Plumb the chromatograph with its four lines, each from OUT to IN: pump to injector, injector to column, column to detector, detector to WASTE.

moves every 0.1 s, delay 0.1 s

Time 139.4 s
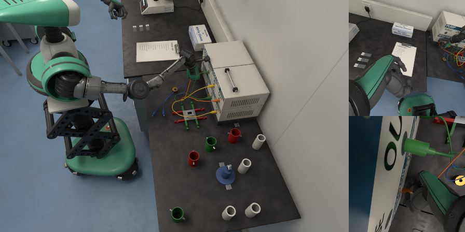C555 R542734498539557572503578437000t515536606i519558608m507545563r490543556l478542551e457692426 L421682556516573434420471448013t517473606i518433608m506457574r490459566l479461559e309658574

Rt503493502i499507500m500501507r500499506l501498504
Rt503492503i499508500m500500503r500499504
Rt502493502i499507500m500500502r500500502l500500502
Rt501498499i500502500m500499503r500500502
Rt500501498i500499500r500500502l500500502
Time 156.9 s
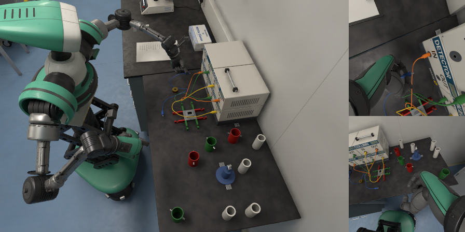C555 R463682355496573568592529474014t517527606i517567608m507544574r490540566l479540559e380696312 L522729487552557436504424436002t518465606i518443608m507455562r490457556l478458550e428676549

L517513477498493500500i504515490
L514509474t501486493i503514491r500499500
L511505477500499500500
L507502483i503514492
L504501490
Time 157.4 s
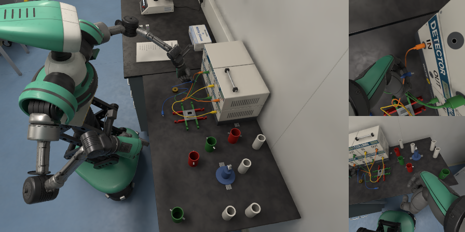C555 R463682355496573568592529474014t517527606i517567608m507544574r490540566l479540559e380696311 L530734475557555439510422438002t517465606i519443608m507455562r490456556l478458551e438682540

hold
hold
L500499500
hold
L503500499
L509501497500499500500
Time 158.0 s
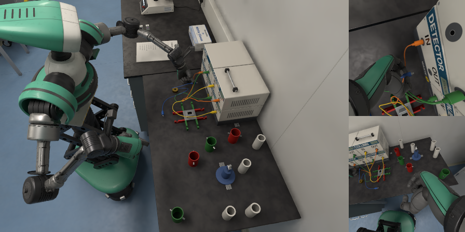C555 R463682355496573568592529474014t517527606i517567608m507544574r490540566l479540559e380696311 L531734473557555439510422438002t517465606i518443608m507455562r490456556l478458551e440683538

L516501494500498500500
L523502491499498500500
L525501492499498500500
L521501496500498500500
L515500499e510497489
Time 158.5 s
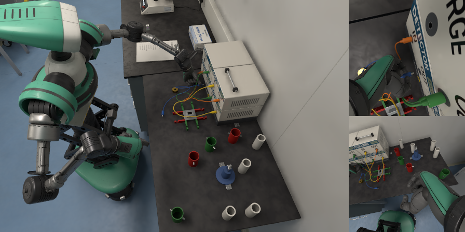C555 R463682355496573568592529474014t517527606i517567608m507544574r490540566l479540559e380696311 L541735470559555440512421439002t517465606i518443608m507455562r490456556l478458551e446685530

L511500501
L508499501
L505500501
Lt502485492i503516490
L503500500t503482490i504518488l501500500
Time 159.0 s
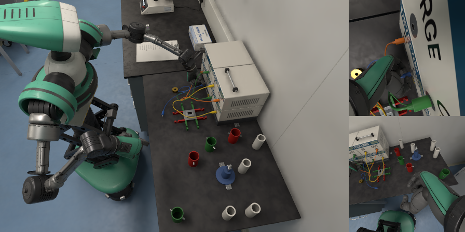C555 R462682355496573568592529474014t517527606i517567608m507544574r490540566l479540559e380696311 L545736470559555441512422439002t517465606i518443608m507455562r490456556l478458551e448684527

Lt504479488i505521486
Lt504477485i505523483
Lt505474483i506524481
Lt505472480i507526478
L501499500t505473481i506526479
L501498501
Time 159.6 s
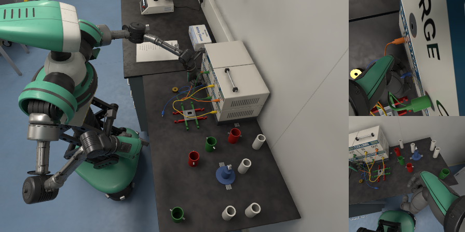C555 R462682355496573568592529474014t517527606i517567608m507544574r490540566l479540559e380696311 L545736470559555441512422439001t517465605i518443608m507455562r490456556l478458551e448684527

L501497501
L501495501
hold
hold
hold
